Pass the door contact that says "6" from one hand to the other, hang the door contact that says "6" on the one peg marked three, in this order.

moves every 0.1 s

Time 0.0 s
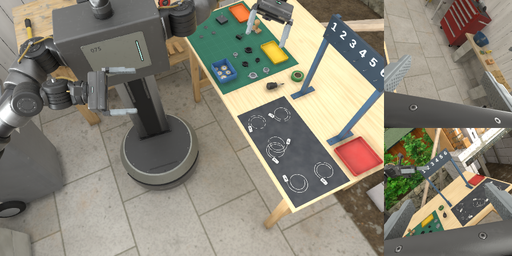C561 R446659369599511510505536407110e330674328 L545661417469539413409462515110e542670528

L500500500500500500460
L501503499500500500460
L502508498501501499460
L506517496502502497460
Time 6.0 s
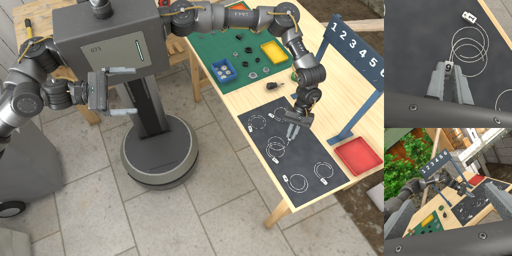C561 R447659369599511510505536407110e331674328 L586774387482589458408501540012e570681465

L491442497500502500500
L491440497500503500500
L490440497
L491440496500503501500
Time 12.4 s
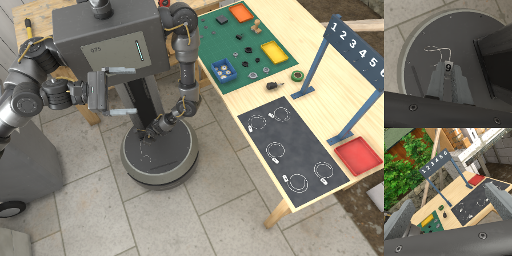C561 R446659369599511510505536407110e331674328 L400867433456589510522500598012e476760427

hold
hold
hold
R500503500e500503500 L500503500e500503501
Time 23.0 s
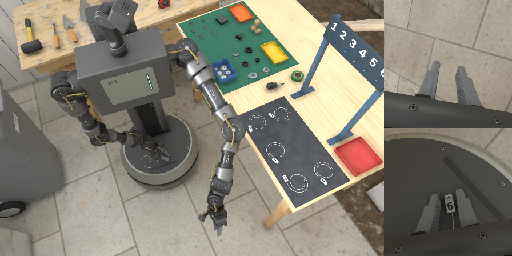C561 R429915426548587489478500402025e353810417 L505847300501584446460550577026e524755388

R500500500
hold
R500500499500499500474
R500500500
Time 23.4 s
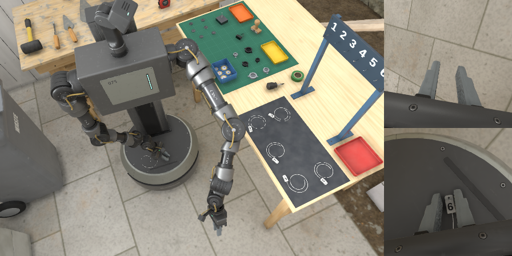C561 R429915426549587490479500402013e353810417 L505847300501584446460550577026e524755388

hold
hold
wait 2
R500499500 L500499500
R500495500e500495501 L500495500e500496501
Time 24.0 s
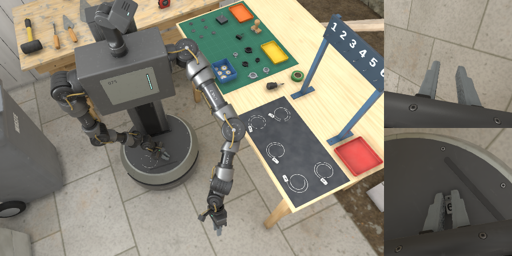C561 R429915426549587490479501402012e353810416 L505847300501584446461550577026e524755388

R500490500e501490501 L500490500e500490501
R500484500e501483501 L500484500e500484500
R500479500e500480500 L500479501e501479500
R500473500e497477499 L500473500e502475500
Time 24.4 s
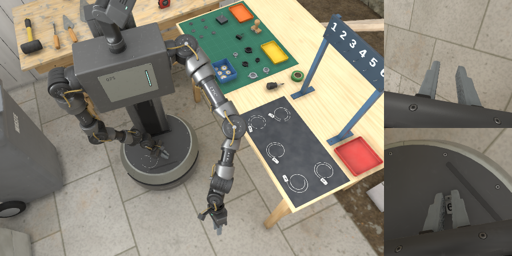C561 R429908426549587490479501402012e353805416 L505840300501584446461550577026e524749388

R500471500e496476498 L500470500e503473500
R500471500e497476498 L500471500e502473500
R500475500e499476499 L500475500e501475500
R500476500e500477500 L500477500e500476500
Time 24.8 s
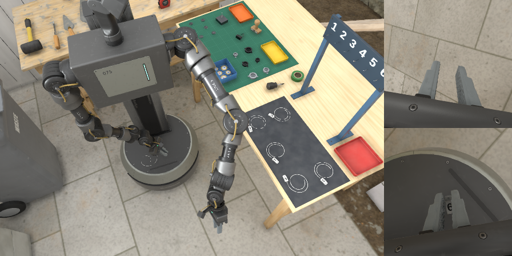C561 R429897426549587490479500402012e351795416 L505829300501584446460550577026e525739388

R500478500e502477501 L500478500e499478500
R500477500e501476501 L500477500e500477500
R500477500e501476501 L500476500e500476500
R500475500e500476500 L500475500e500475500
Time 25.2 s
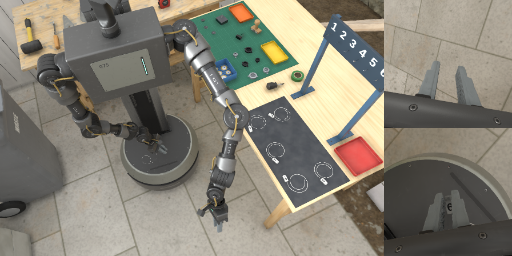C561 R429888426549587490479500402012e352786416 L505820300501584446461550577026e525730388

R500475500e500476500 L500475500e500475500
R500475500e500476500 L500476500e500476500
R500476500e500476500 L500476500e500476500
R500477500e501476500 L499476500e500476500
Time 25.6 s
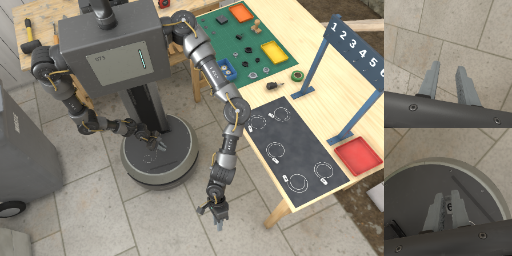C561 R429879426549587490479501402012e351777416 L505811300501584446460550577026e525721388

R500478500e501477500 L500477500e500477500
R500477500e500477500 L500477500e500477500
R500477500e500477500 L500477500e500477500
R500477500e500477500 L500477500e500477500
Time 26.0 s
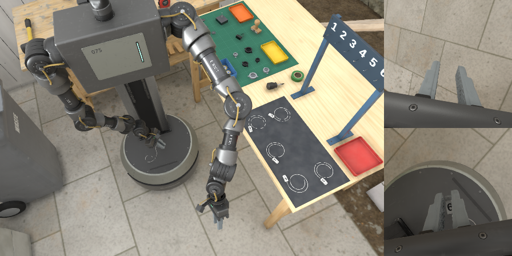C561 R429870426549587490479501402012e351768416 L505802300501584446460550577026e525712388

R500478500e501477501 L500478500e500478500
R500478500e502477501 L500479500e499478500
R500481500e505477502 L500482500e497480500
R500486500e506480503 L500486501e497484500
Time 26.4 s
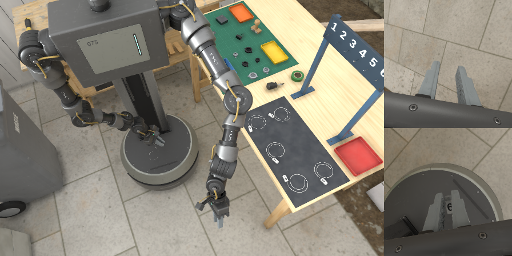C561 R429862426549587490479500402012e352759416 L505794300501584446460550577026e524703388

R500492500e504488502 L500492501e498491500
Re501496501
hold
hold
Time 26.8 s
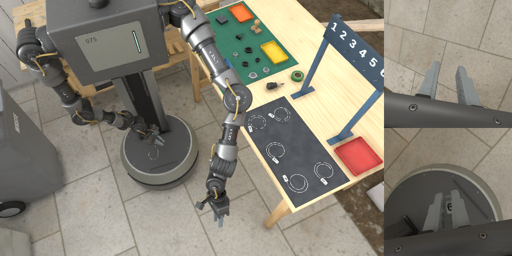C561 R429861426549587490479501402012e353756417 L505793300501584446460550577026e524701388

hold
hold
R500494500
R500487500
R500475499501501500500
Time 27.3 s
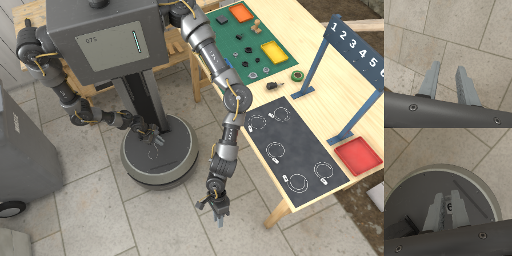C561 R429859426548587490479500402012e351756416 L505793300501584446460550577026e524701388

R501465497503501499500
R502454494507502497500
R503447490511503496500 L499499500
R503442488513504495500 L498498501500499502500
